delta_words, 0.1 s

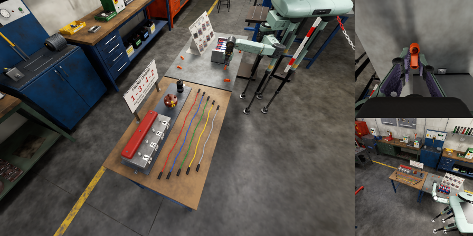R 399 903 1210, 6 99 12, -91 0 42, 16. Base. Camera 947, -6 82 57, 100 7 0

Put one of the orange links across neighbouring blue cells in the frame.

R right 6 up 29 tipnear 1 close 8 B500500500
